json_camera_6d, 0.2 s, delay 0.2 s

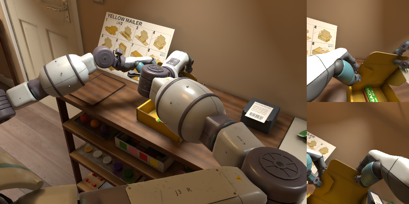R 106 -104 1074, 32 30 90, 48 -87 12, 0, tips 22 49 153, 30 68 155, 6 67 154. L 23 -81 1206, 64 76 6, -60 55 -58, 0, tips 19 -48 152, 30 -68 154, 6 -69 153. Base. Camera 1624, 1 -81 -59
{"right": {"position": [0.106, -0.104, 1.074], "rotation": [-0.816, -0.400, 0.417, 0.485, -0.867, 0.116], "gripper": 0.000, "thumb": [0.022, 0.049, 0.153], "index": [0.030, 0.068, 0.155], "middle": [0.006, 0.067, 0.154]}, "left": {"position": [0.023, -0.081, 1.206], "rotation": [0.476, -0.337, -0.812, -0.601, 0.549, -0.580], "gripper": 0.000, "thumb": [0.019, -0.048, 0.152], "index": [0.030, -0.068, 0.154], "middle": [0.006, -0.069, 0.153]}, "base": [0.000, 0.000, 0.000]}

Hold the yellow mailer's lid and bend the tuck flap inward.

{"right": {"position": [0.099, -0.089, 1.075], "rotation": [-0.827, -0.376, 0.419, 0.342, -0.926, -0.157], "gripper": 0.000, "thumb": [0.023, 0.064, 0.148], "index": [0.030, 0.054, 0.150], "middle": [0.006, 0.061, 0.152]}, "left": {"position": [0.023, -0.081, 1.206], "rotation": [0.476, -0.337, -0.813, -0.602, 0.549, -0.580], "gripper": 0.000, "thumb": [0.018, -0.058, 0.149], "index": [0.029, -0.061, 0.152], "middle": [0.006, -0.067, 0.152]}, "base": [0.000, 0.000, 0.000]}
